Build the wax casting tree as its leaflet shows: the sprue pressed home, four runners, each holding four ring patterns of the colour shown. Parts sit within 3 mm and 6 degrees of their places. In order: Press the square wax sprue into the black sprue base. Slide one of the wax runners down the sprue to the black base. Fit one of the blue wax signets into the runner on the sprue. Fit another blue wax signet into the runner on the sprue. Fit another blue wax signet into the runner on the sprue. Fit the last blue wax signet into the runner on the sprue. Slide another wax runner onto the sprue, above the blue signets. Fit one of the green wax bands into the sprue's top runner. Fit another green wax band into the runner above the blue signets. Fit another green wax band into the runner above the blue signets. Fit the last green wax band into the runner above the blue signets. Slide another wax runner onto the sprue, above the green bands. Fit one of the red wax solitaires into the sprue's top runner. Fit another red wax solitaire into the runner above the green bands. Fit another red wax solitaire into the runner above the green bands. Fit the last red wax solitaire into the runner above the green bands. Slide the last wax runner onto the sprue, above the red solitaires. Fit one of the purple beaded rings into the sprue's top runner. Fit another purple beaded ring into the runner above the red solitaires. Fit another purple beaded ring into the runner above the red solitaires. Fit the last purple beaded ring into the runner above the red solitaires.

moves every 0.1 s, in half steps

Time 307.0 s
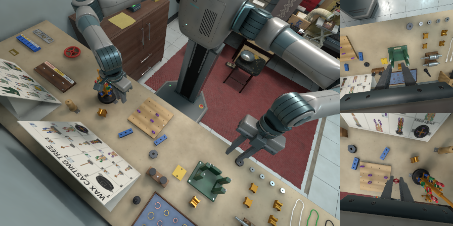C561 R462670355502600503419500558021e429612432 L578644285485597479581500442035e668590335

R344456538500508500500
R346462548500522500500
R349474561500540500500
R361484571499562502500
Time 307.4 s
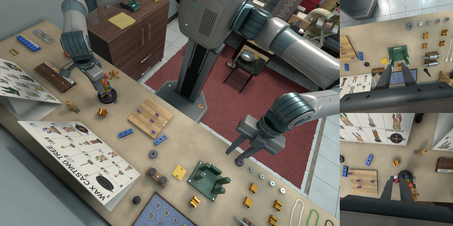C561 R437664362503600502428500569021e421608444 L578644285485597479581500442035e668590335

R375494580500578503500
R403498583502594501500
R433502585502606501500
R463502581500616500500
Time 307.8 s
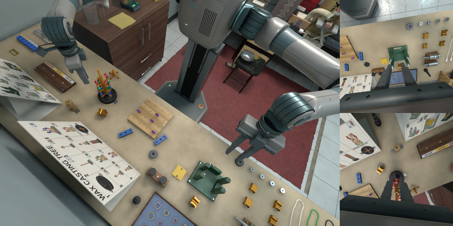C561 R422664375503600501472500596021e414608459 L578644285485597479581500442035e668590335

R485504579500620500500
R507506572500620500500e486508551
R529506561501616498500
R546510542501598498500
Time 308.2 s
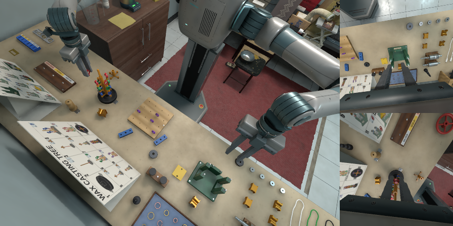C561 R423664385502600498536501593021e411609471 L578644285485597479581500442035e668590335

R554518520501570498500
R549522505501544498500
R533516499
hold
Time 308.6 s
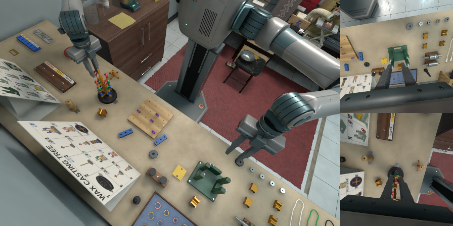C561 R430667386502600499558500582021e411611472 L578644285485597479581500442035e668590335

hold
hold
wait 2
R502506501
R502512501497500500500
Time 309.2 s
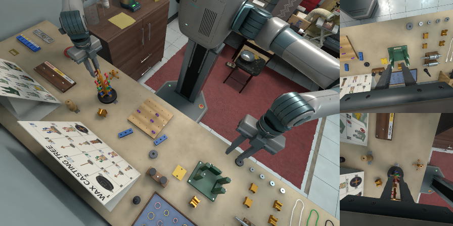C561 R430667386503600498558500581021e411611472 L578644285485597479581500442035e668590335

R502512501
R500510503
R500508503
hold
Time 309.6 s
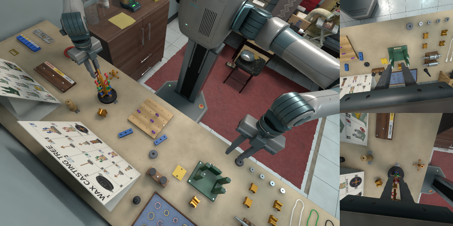C561 R430669386503600497558501581021e411612473 L578644285485597479581500442035e668590335

R502506504
R502506504
R502506504
R500508503
